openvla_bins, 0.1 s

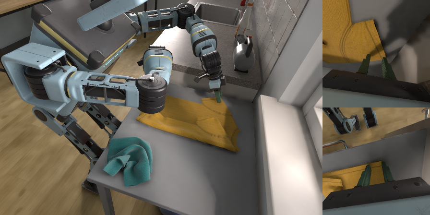R -37 -80 1004, -8 74 67, 31 -62 72, 31. L 293 -49 1007, 33 78 53, 30 -62 72, 33. Base. Camera 1437, 8 -74 -67

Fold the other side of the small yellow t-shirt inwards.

128 129 129 128 128 128 72 128 129 129 128 128 128 76 128 128 128
